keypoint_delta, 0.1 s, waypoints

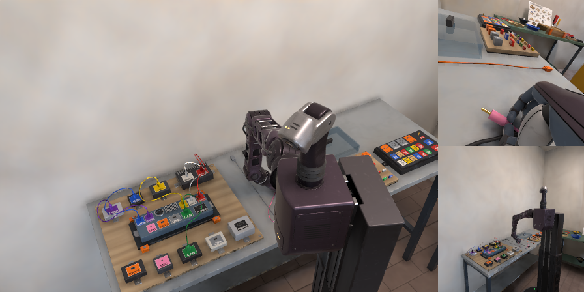R 183 1306 1217, 9 92 38, 97 1 -25, 0, tips 14 28 90, 17 41 91, 6 37 54, -8 34 48, -18 35 43. Base. Camera 1311, -4 65 75, 100 6 0

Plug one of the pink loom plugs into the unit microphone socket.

R500496500501499499501499499t502513493i502489492m500500500r500499500l500500500 B500500501
